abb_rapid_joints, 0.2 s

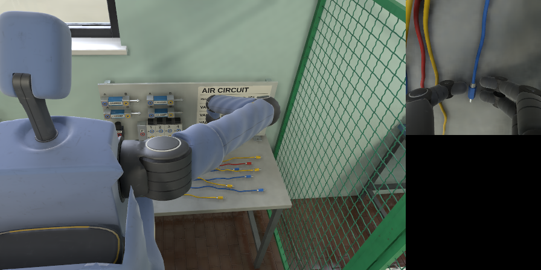R joints 72 47 -104 71 -62 -11 108, 804 -525 4, 1 -13 -99, 99 12 -1, 23, tips 0 -23 159, 15 21 159, -15 22 160. Torso joints 914. Base. Camera -428 -253 1289, 73 -11 -68, -11 -99 5
MoveAbsJ [71.7,46.7,-104.5,70.8,-62.2,-10.6,108.0], vmax, fine, tool0;
g_MoveTo 22.6;
Set_thumb [0.0,-23.3,158.6];
Set_index [15.2,21.3,158.9];
Set_middle [-15.2,22.4,159.8];
Set_torso [913.7];
Set_base [0.0,0.0,0.0];

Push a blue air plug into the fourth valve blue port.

MoveAbsJ [71.5,46.7,-104.5,70.8,-62.0,-10.7,107.9], vmax, fine, tool0;
Set_thumb [0.0,-23.4,158.5];
Set_index [15.2,22.1,159.9];
Set_middle [-15.2,22.1,159.7];
